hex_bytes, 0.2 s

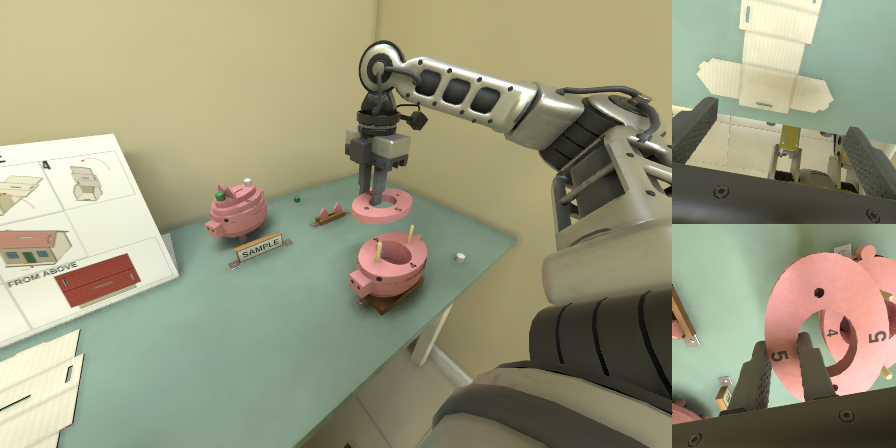R 68 210 399, 0 100 0, 60 0 -80, 23. L -334 126 21, 0 100 0, 82 0 57, 110. Base. Head -35 35. Camera 368, 0 57 82, 100 0 0

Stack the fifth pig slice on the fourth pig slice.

75F98D814800800800DB8800800800800800800000800800800800800
